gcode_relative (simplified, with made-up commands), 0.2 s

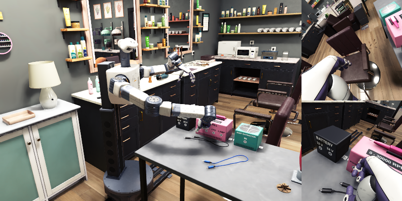R 612 -222 65, -40 9 -91, 22 98 0, 13, tips 17 26 106, 18 65 108, 6 43 75, -10 40 67, -21 39 60. L 484 199 282, 0 0 -100, -100 0 0, 96, tips 15 12 123, 21 -106 124, 4 -106 125, -13 -107 122, -28 -104 102. Camera 664 -1484 693, -26 91 -32, 96 26 -3

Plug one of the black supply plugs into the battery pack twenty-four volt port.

T1 G91 G1 X1.7 Y2.0 Z-16.9 A0.0 B0.0 C0.0 S12.7
T1 M100 (thumb) -0.1 2.0 0.0
T1 M100 (index) -0.6 0.0 -0.2
T1 M100 (middle) 0.0 0.6 -0.5
T1 M100 (ring) 0.0 -0.2 -1.0
T1 M100 (little) -0.3 0.0 -1.0
T2 G91 G1 X-0.1 Y0.3 Z0.0
